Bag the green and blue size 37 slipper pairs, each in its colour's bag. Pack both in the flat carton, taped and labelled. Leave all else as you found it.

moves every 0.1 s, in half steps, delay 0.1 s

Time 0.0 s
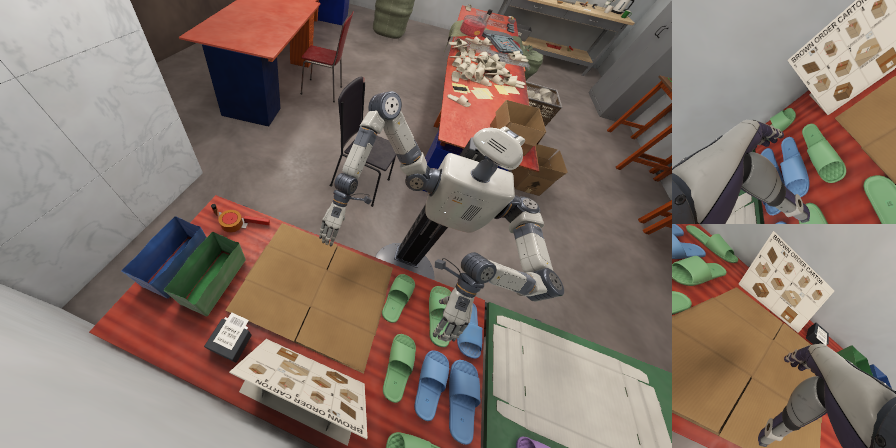C555 R524729399500600500465500406096t515488623i521606624m504606625r487607622l472604602e560628478 L610709308500600500535500594096t515512623i521394624m504394625r487393622l472396602e698689333

hold
R500496500 L500496500
R500486500e500486500 L500486500e500486500
R500470500e500470500 L500470500e500470500
R500456500e500456500 L500456500e500456500
R501446502e504452503 L500446500e498450501
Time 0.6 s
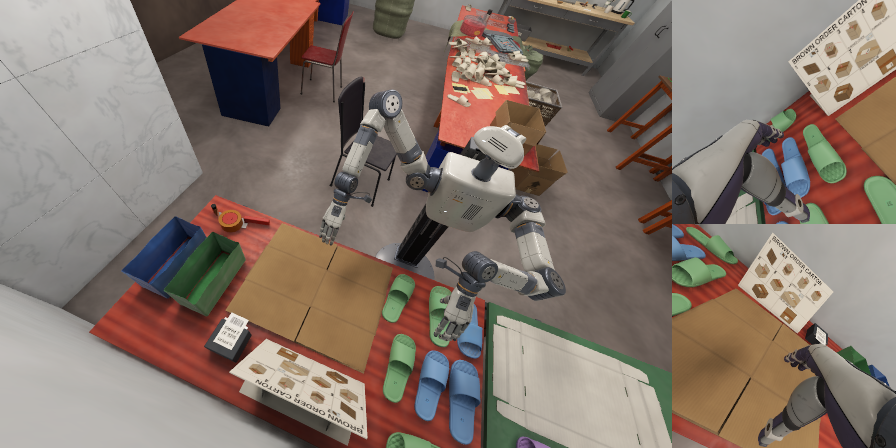C555 R524723399500600500465500406096t515488623i521606624m504606625r487607622l472604602e560623478 L610704308500600500535500594096t515512623i521394624m504394625r487393622l472396602e697684333

R500442500e506450504 L500442500e498448501
R500448500e504452503 L500448500e500450500
R500456500e500456500 L500456500e500456500
R500458500e498456501 L500458500e500456500
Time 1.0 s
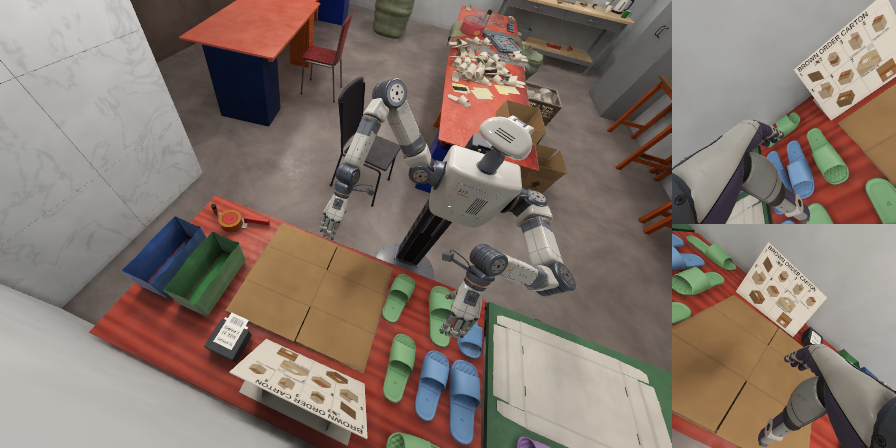C555 R524714399500600500465500406096t515488623i521606624m504606625r487607622l472604602e561613478 L610694308500600500535500594096t515512623i521394624m504394625r487393622l472396602e697674333

R499456498e497456499 L500456500e500456500
R500454500e500454500 L500454500e500454500
R500456500e499454498 L500456500e500456500
R500456500e499454498 L500456500e500456500
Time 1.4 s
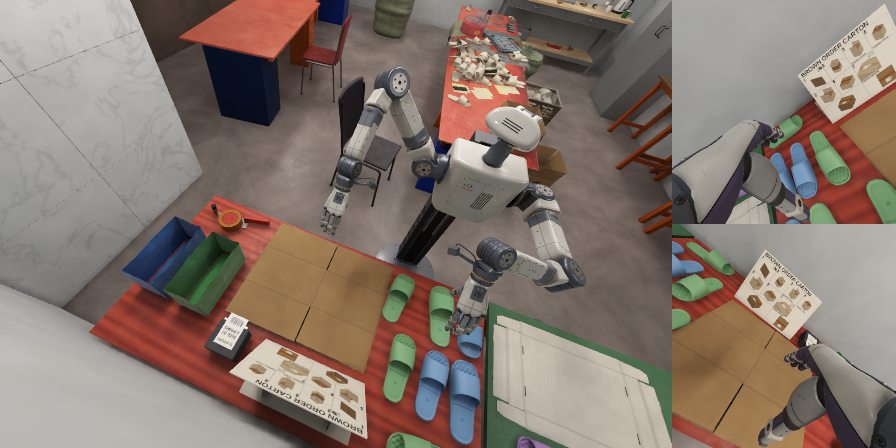C555 R524705399500600500465500406096t515488623i521606624m504606625r487607622l472604602e561604478 L610685308500600500535500594096t515512623i521394624m504394625r487393622l472396602e697665333

R500456500e500454500 L500456500e500456500
R500458500e497456499 L500458500e502456499
R500468500e493460495 L500468500e504462498
R500484500
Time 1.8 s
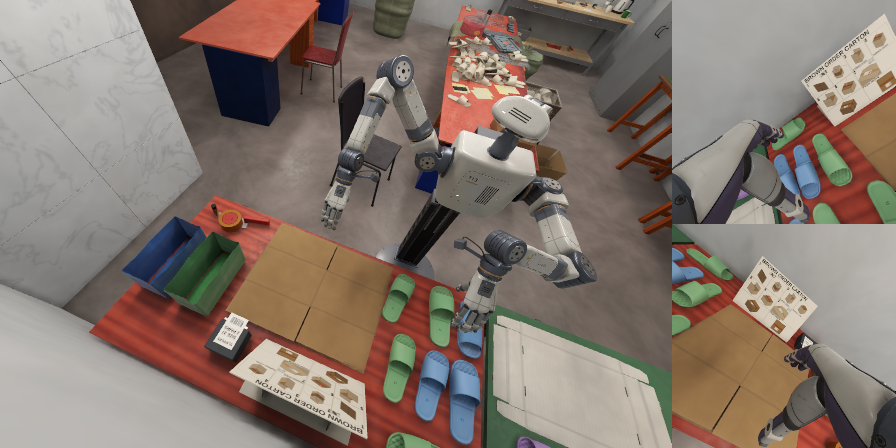C555 R524696399500600500465500406096t515488623i521606624m504606625r487607622l472604602e560595478 L610677308500600500535500594096t515512623i521394624m504394625r487393622l472396602e697657333

hold
hold
hold
hold
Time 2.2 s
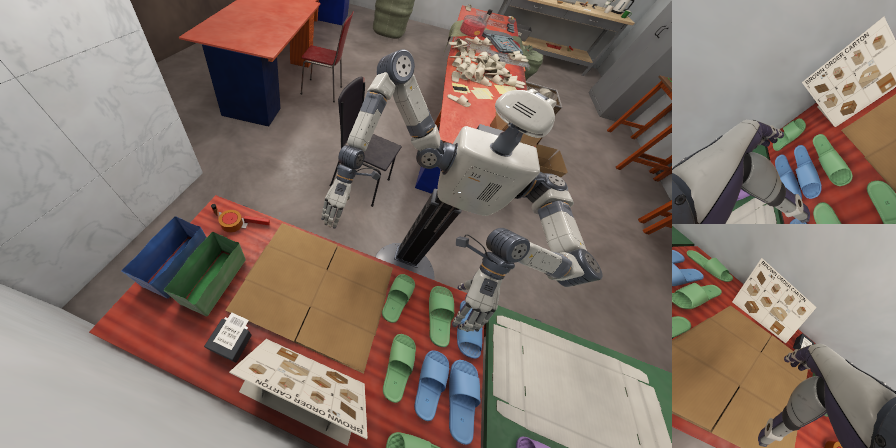C555 R524696399500600500465500406096t515488623i521606624m504606625r487607622l472604602e560595478 L610676308500600500535500594096t515512623i521394624m504394625r487393622l472396602e698656333

hold
L500506509500516500500
L499516516502530499500
L501524520504540498500
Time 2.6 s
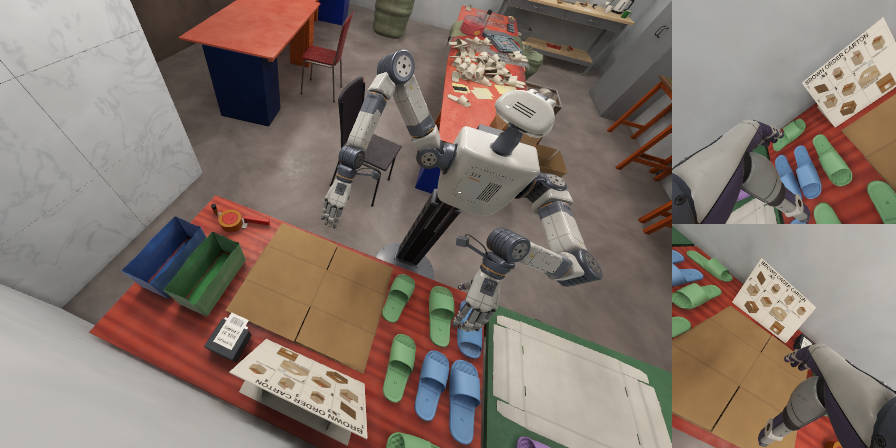C555 R524695399500600500465500406096t515488623i521606624m504606625r487607622l472604602e560595478 L610676309500600500541500591096t515512623i521394624m504394625r487393622l472396602e699658333

R502504499498500501500 L502524521504540498500
R505522493489498501500 L502524521502540499500
R509546487480496501500 L500522522502540499500
R511560481476496501500 L498524523504540498500
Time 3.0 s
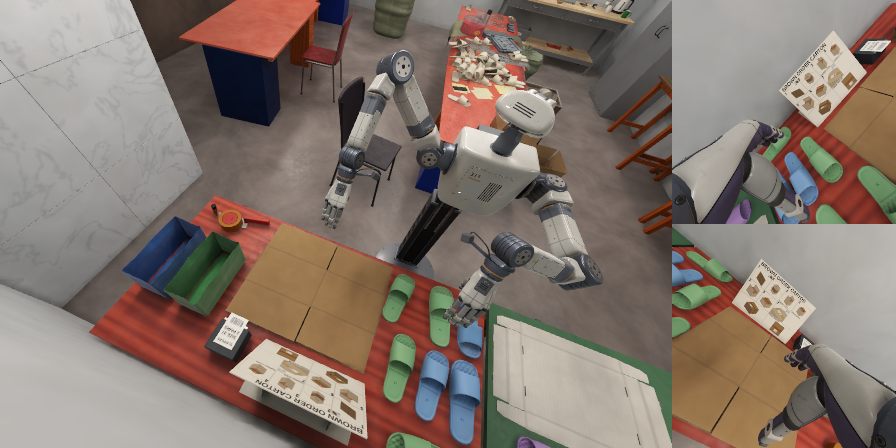C555 R525698398500600496465496406096t515488623i521606624m504606625r487607622l472604602e556599480 L611681313501600501564498577096t515512623i521394624m504394625r487393622l472396602e704663332

R510564479474496502500 L497522521504540498500
R512564474473496504500 L499524521503540496500
R513564471473496504500 L501522520501540497500e515510499
R510560466473498504500 L500524522501542497500e509512500
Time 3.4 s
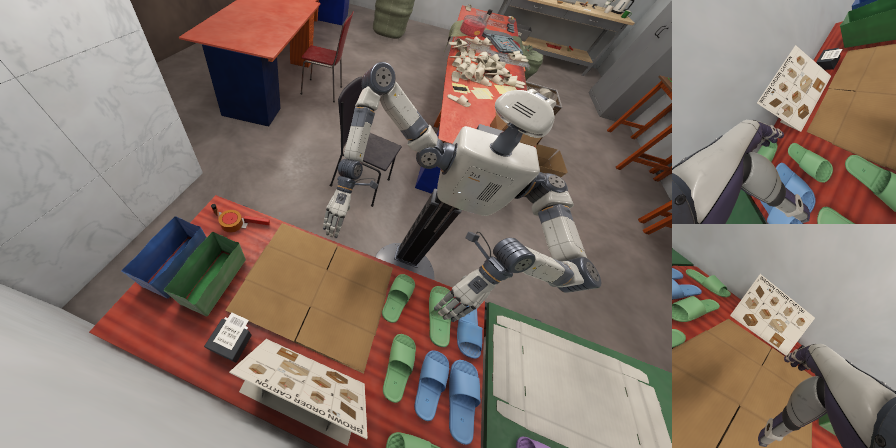C555 R527711393498598478468479408096t515488623i521606624m504606625r487607622l472604602e545614484 L610686318504600502583495556096t515512623i521394624m504394625r487393622l472396602e707666332

R507556461473500504500 L500524522502540499500e507518501
R506552459473502504500e459602507 L499524521502540499500e504520503
R508546454476504505500e464602500 L499524521501540497500
R508540449476508505500e469598495 L501524520501540497500
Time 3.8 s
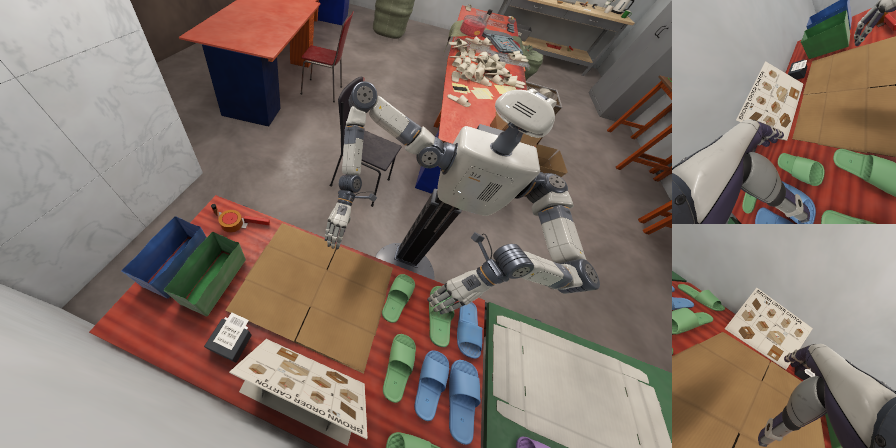C555 R529722383495591459469459414096t515488623i521606624m504606625r487607622l472604602e536634486 L610691322506600501596494528096t515512623i521394624m504394625r487393622l472396602e708669332

R511534445476510505500e473596486 L500524522501540497500
R519524439478512504500e478598482 L500524522501540497500
R526518436482514500500 L500524522500540496500
R532514435487514497500 L499522521501540497500
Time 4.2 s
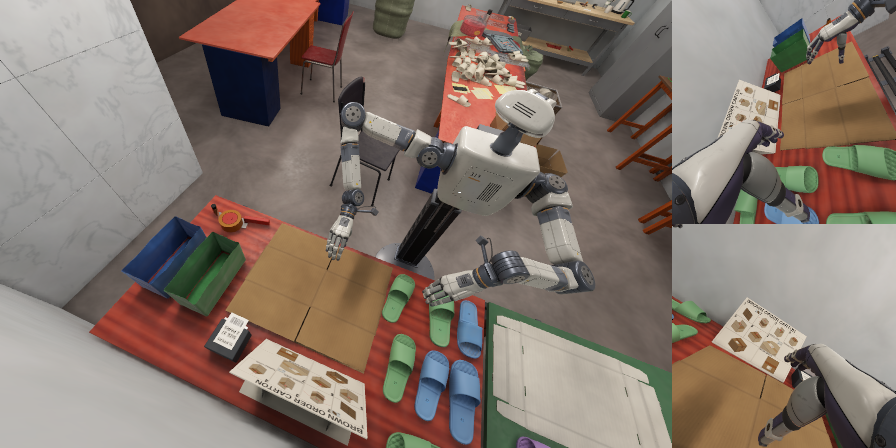C555 R531727373490585448465448422096t515488623i521606624m504606625r487607622l472604602e532654482 L610695326508600500600492504096t515512623i521394624m504394625r487393622l472396602e707672333

R532512435489512496500 L500522522501540497500
R536508433492510497500 L500524522501540497500
R536510433496508496500 L502524521500540496500
R531508431500506496500 L502524521498540496500
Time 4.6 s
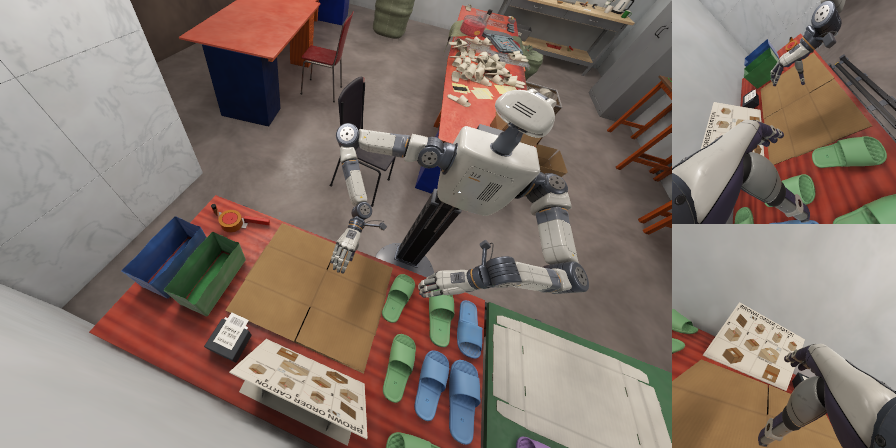C555 R538729360488581443457444429096t515488623i521606624m504606625r487607622l472604602e532676477 L610700330510599498597490476096t515512623i521394624m504394625r487393622l472396602e704675333

R524508428505502497500 L500524522499540498500
R519504426510500497500 L500524522499540498500
R512502425513498498500 L500522522498540496500
R505498424515498499500 L500522522498540496500
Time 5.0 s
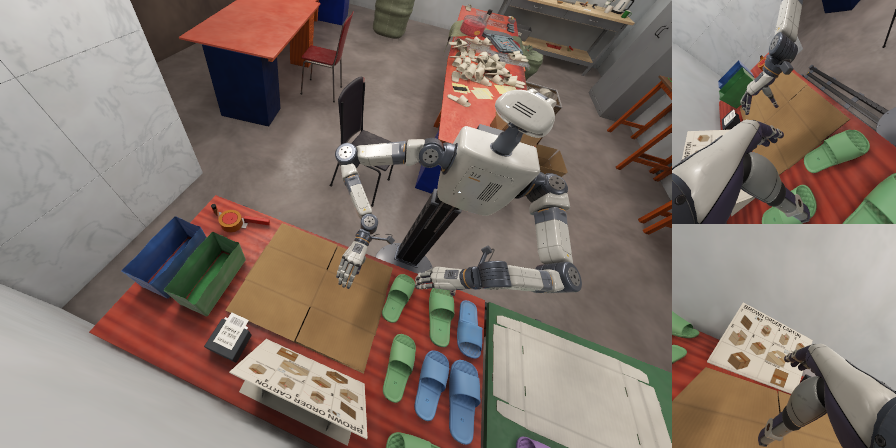C555 R543731345489584447455448427096t515488623i521606624m504606625r487607622l472604602e534689465 L610705335511599494586488451096t515512623i521394624m504394625r487393622l472396602e701677335

R499496422518496500500 L500522522499540498500
R494492420521496501500 L500524522499540498500
R486490422522496500500 L502524521499540498500
R482486424523494502500 L502524521498540496500
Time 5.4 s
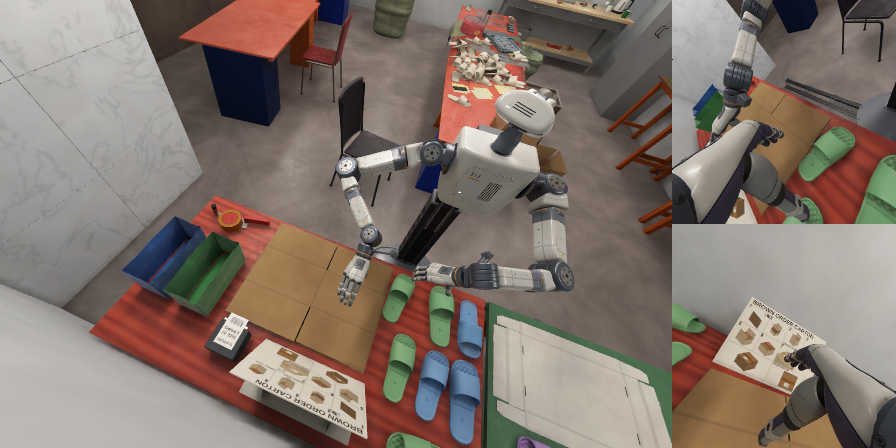C555 R542730330490590458457458420096t515488623i521606624m504606625r487607622l472604602e535692448 L610709339510599489569486429096t515512623i521394624m504394625r487393622l472396602e697679336

R481484427523494502500e507480410 L500524522497540499500e480500505
R480482427526494503500 L500524522497540499500
R481482434523494502500 L502522521497540499500
R488486457516496501500 L503524523496540497500
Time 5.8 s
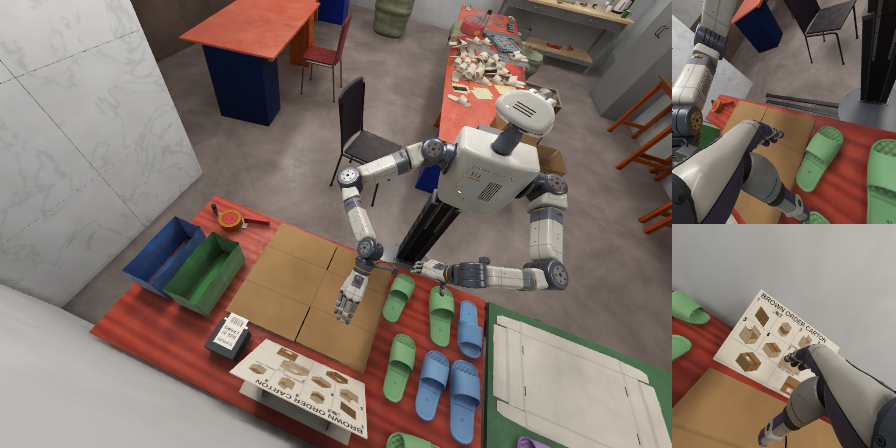C555 R538727316491596473460472413096t515488623i521606624m504606625r487607622l472604602e537688431 L610714343508599486547484413096t515512623i521394624m504394625r487393622l472396602e693679337

L502524521497538499500
L501524524497540499500
R499500503 L501522524497540499500
L501522524497540499500
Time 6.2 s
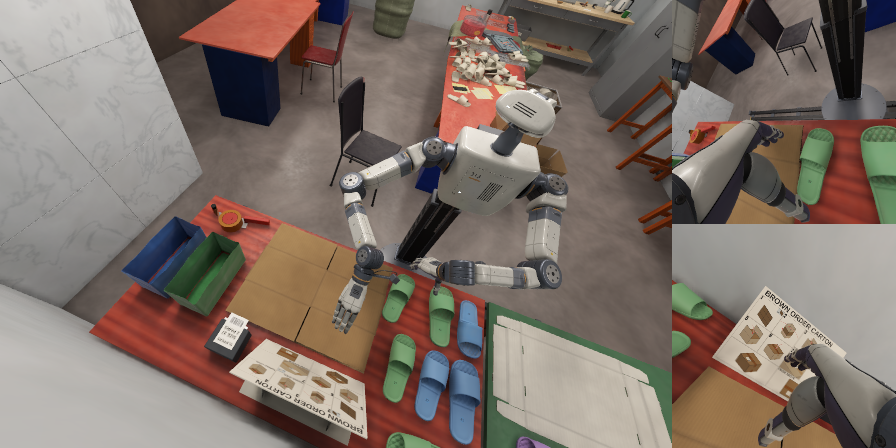C555 R537726313491597478461476411096t515488623i521606624m504606625r487607622l472604602e538687428 L611719347504598482521482404096t515512623i521394624m504394625r487393622l472396602e689681339

L502522521497540499500
L502524521497540499500
L502524521497540499500e484490504
L502524521497540499500e487480500
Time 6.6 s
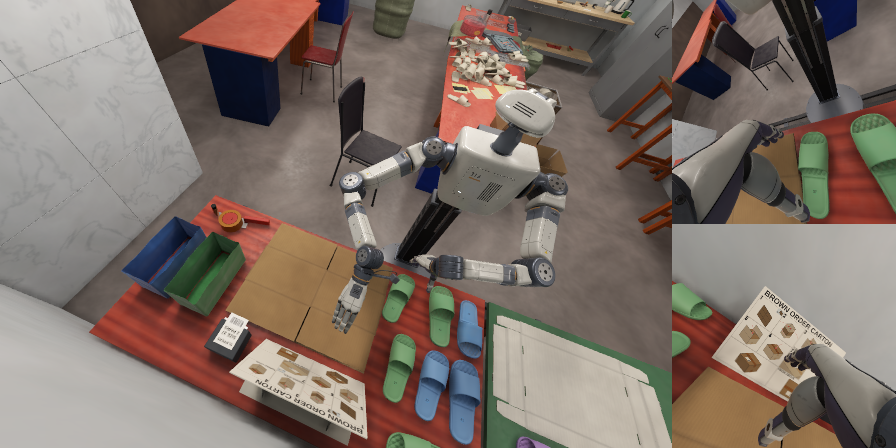C555 R537726313491597478461476411096t515488623i521606624m504606625r487607622l472604602e538687428 L611723352499598480495480402096t515512623i521394624m504394625r487393622l472396602e685681341

L502522521496540502500e487482500
L500522522496540502500e485494505
L502524521498540501500e485492505
L502524521498540501500e486482503
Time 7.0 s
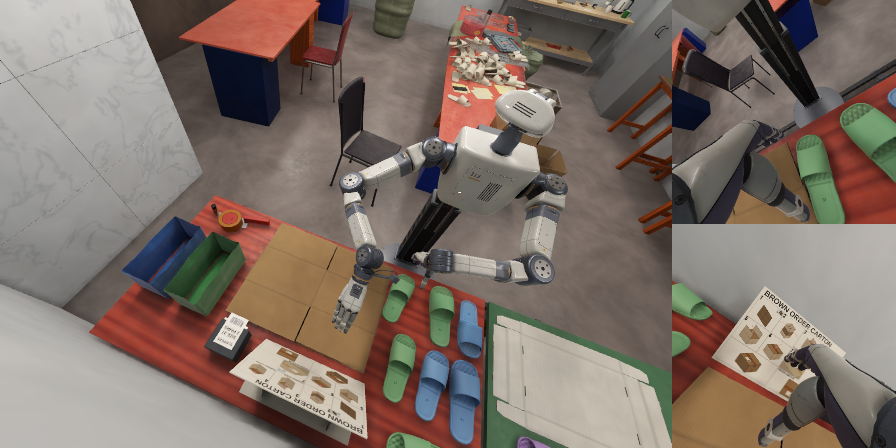C555 R537726313491597478461476411096t515488623i521606624m504606625r487607622l472604602e538688428 L611728356492597478468477408096t515512623i521394624m504394625r487393622l472396602e682679341

L501522520498538501500e485474501
L501514515498524501500
hold
hold
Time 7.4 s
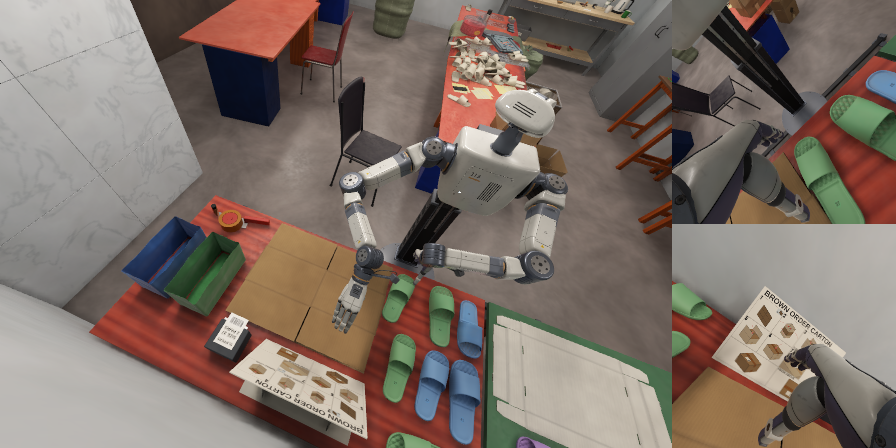C555 R537726313491597478461476411096t515488623i521606624m504606625r487607622l472604602e538688428 L611731359488597479450476417096t515512623i521394624m504394625r487393622l472396602e680675341

hold
L501540497
L500580496
L501606497500498500500
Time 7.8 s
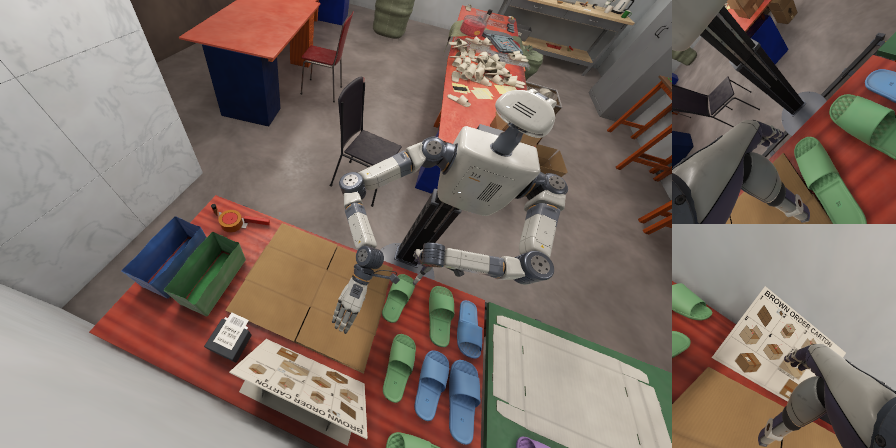C555 R537726313491597478461476411096t515488623i521606624m504606625r487607622l472604602e538688428 L611736359488597480450476417096t515512623i521394624m504394625r487393622l472396602e680679342

L498604496
L499602498500498500500
L499598498e494556528
L499584498e496552529
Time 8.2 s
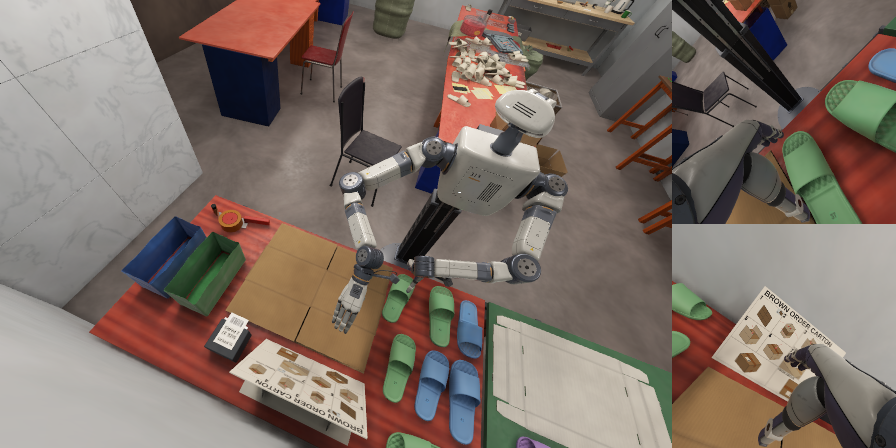C555 R537726313491597478461476411096t515488623i521606624m504606625r487607622l472604602e538688428 L611756359488597479451476416096t515512623i521394624m504394625r487393622l472396602e679690347

L500572500e496540524
L500560500
L500556500
L500536500
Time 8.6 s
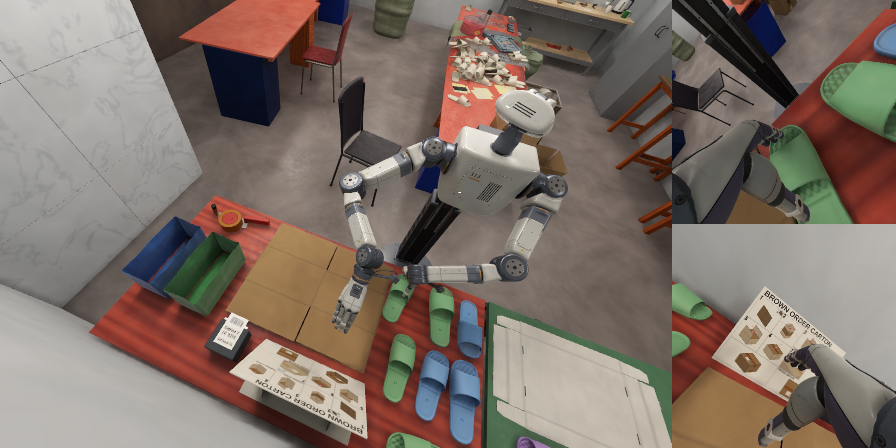C555 R537726313491597478461476411096t515488623i521606624m504606625r487607622l472604602e538688428 L611772358488597479451476416096t515512623i521394624m504394625r487393622l472396602e678697352

L500514500
hold
Lt500495501i500505501m500506500r500506500l500504502
L500500500t500489501i500512501m500512500r500512500l500509505
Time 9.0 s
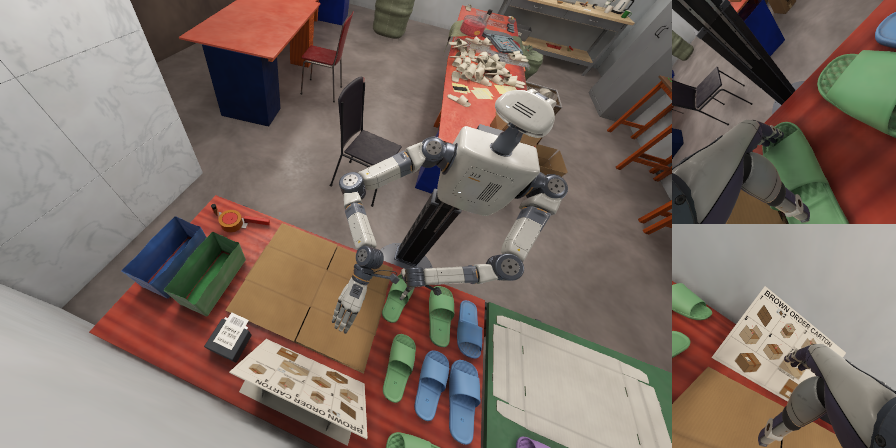C555 R537726313491597478461476411096t515488623i521606624m504606625r487607622l472604602e538688428 L611774358488597479451476416096t515512623i521394624m504394625r487393622l472396602e677698352

Lt500488501i500514501m500512500r500512500
Lt500487500i500512500m500512500r500512500l500506503
Lt500488500i500511500m500512500r500512500l501508503
Lt500488500i500511500m500512500r500512500l501510502
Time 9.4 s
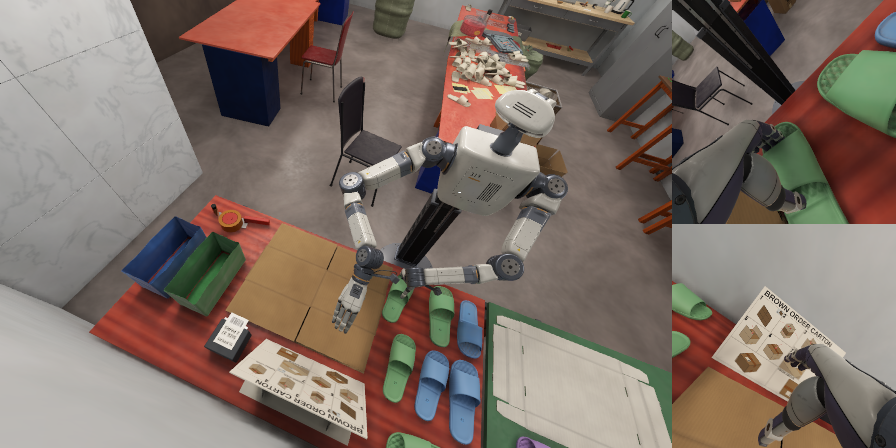C555 R537726313491597478461476411096t515488623i521606624m504606625r487607622l472604602e538688428 L611774358488597479451476416073t515497624i521410626m504409625r488408622l472405607e677698352

Lt500498500i500499500m500499500r500501500l500507502
Lt499493500i500499500m500496500r500501500
Lt499488500i500502500m500496500
Lt499488500i500506500m500501500r500501500
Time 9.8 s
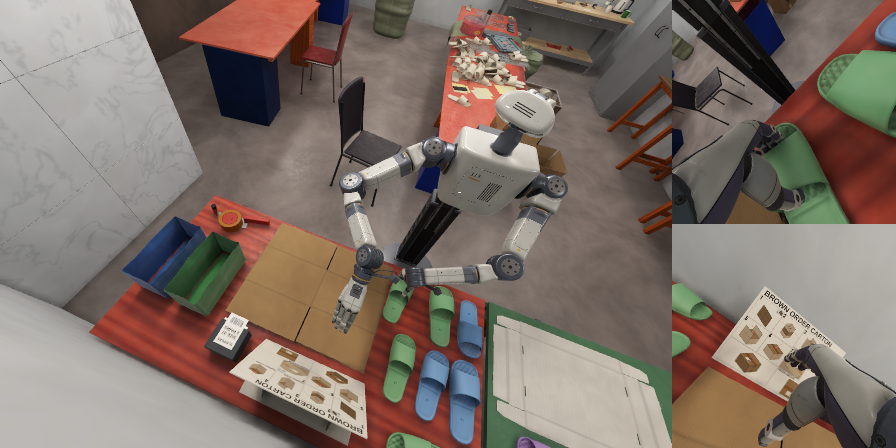C555 R537726313491597478461476411096t515488623i521606624m504606625r487607622l472604602e538688428 L611774358488597479451476416067t515493624i521411625m504411625r487410622l472413609e677698352

L500492500t500488500i500509500m500504500r500502500l500502500
L500456500i500509500l501503500
L500416500
L499388498r501503500
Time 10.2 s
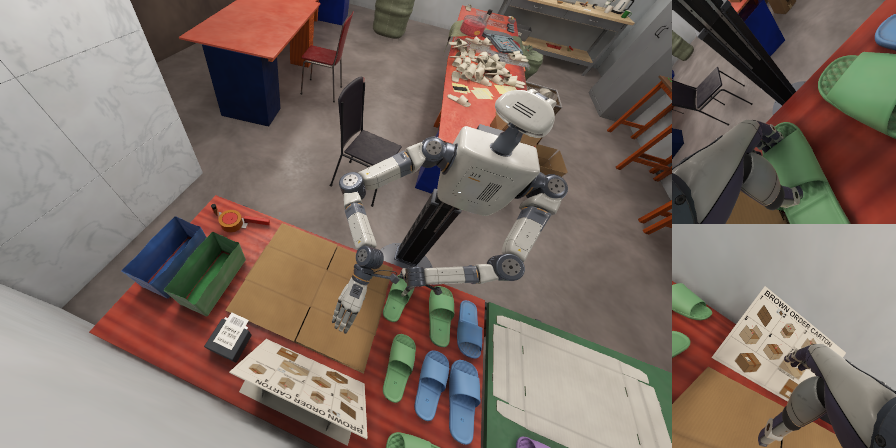C555 R537726313491597478461476411096t515488623i521606624m504606625r487607622l472604602e538688428 L611769358488597479451476416062t515490624i521412625m504415625r487409622l473415610e679695350

L502390499500496500500e514450469
L505418497498484501500e518462473
L510452497498468501500e527482478
L512474496498460501500
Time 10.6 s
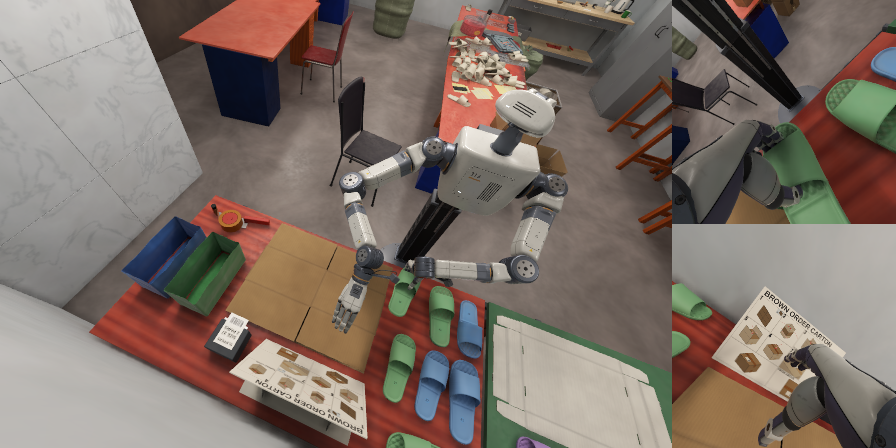C555 R537726313491597478461476411096t515488623i521606624m504606625r487607622l472604602e538687428 L611750358489597478457475413061t515490624i521413625m504415625r488410621l473416609e683688344

L513476496498458501500
L515476495496458502500t500492500r500504500
L517476494496458500500
L517478494497460499500
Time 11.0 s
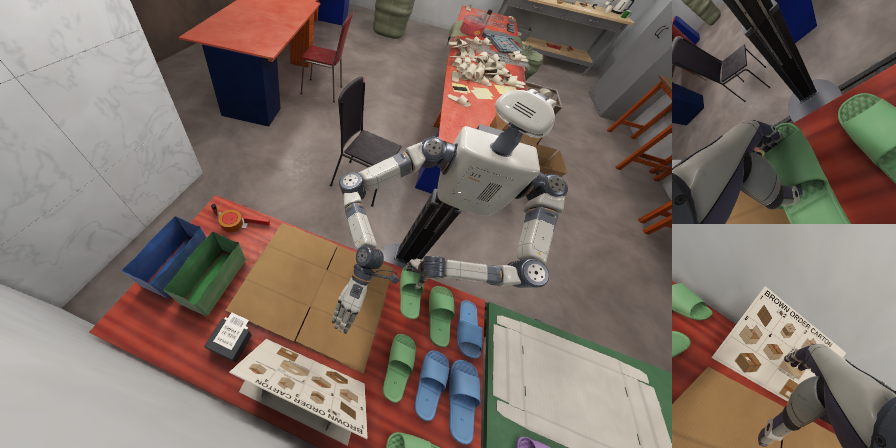C555 R537726313491597478461476411096t515488623i521606624m504606625r487607622l472604602e538688428 L614745357495596473484473405060t515489624i521414625m504415625r488410621l473416609e690688341

L517478494497460499500
L517478494498458501500
L518478491496458502500
L520480490497460499500t500490500i500509500m500503500l500501500e536488487
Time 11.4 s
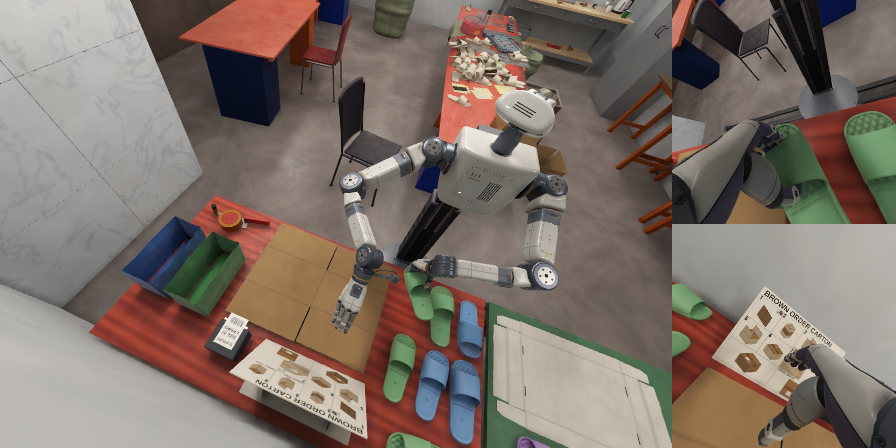C555 R537726313491597478461476411096t515488623i521606624m504606625r487607622l472604602e538688428 L618741356503596472511471405059t515489624i521414625m504415625r488411621l473416609e697687339

L521480492497460499500r500503500l500503500
L521480492496460497500
L522480491497458499500
L522480489497458499500
